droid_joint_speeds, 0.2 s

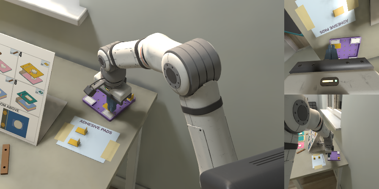R joints -2 32 102 0 46 74, 597 22 840, 1 0 -100, 95 32 0, 0. Torso joints 401. Camera -157 452 1933, 53 -38 -76, -51 -86 7

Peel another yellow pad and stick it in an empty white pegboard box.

[0.00, 0.04, 0.03, 0.00, -0.06, 0.00, 1.00, 0.000]
